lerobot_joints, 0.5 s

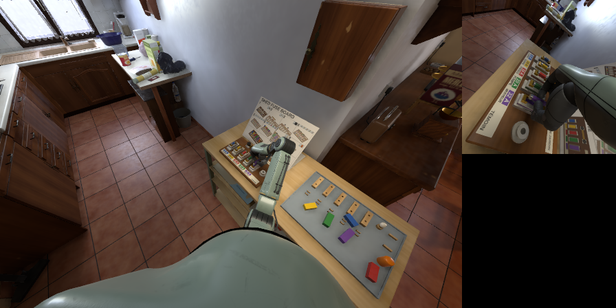R joints 6 27 90 30 -93 -49, 678 55 893, 0 0 -100, 62 78 0, 0, tips 23 42 129, 25 67 131, 8 54 76, -13 51 67. Torso joints 637. Base. Camera 104 25 1614, 62 21 -76, 32 -95 0
{"j1.pos": 5.6, "j2.pos": 26.7, "j3.pos": 89.5, "j4.pos": 30.3, "j5.pos": -93.5, "j6.pos": -49.1, "grip.pos": 0, "thumb_x.pos": 23.3, "thumb_y.pos": 41.7, "thumb_z.pos": 128.9, "index_x.pos": 24.7, "index_y.pos": 66.9, "index_z.pos": 130.7, "middle_x.pos": 8.2, "middle_y.pos": 54.3, "middle_z.pos": 76.0, "ring_x.pos": -13.3, "ring_y.pos": 51.3, "ring_z.pos": 67.0, "t1.pos": 637.5, "forward.pos": 0.0, "left.pos": 0.0, "turn_left.pos": 0.0}

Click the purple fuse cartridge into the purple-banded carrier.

{"j1.pos": 5.6, "j2.pos": 26.7, "j3.pos": 87.8, "j4.pos": 30.6, "j5.pos": -92.3, "j6.pos": -50.6, "grip.pos": 0, "thumb_x.pos": 24.0, "thumb_y.pos": 46.1, "thumb_z.pos": 127.3, "index_x.pos": 25.6, "index_y.pos": 62.4, "index_z.pos": 128.5, "middle_x.pos": 8.2, "middle_y.pos": 54.4, "middle_z.pos": 76.0, "ring_x.pos": -13.3, "ring_y.pos": 51.4, "ring_z.pos": 66.9, "t1.pos": 637.5, "forward.pos": 0.1, "left.pos": 0.0, "turn_left.pos": 0.0}
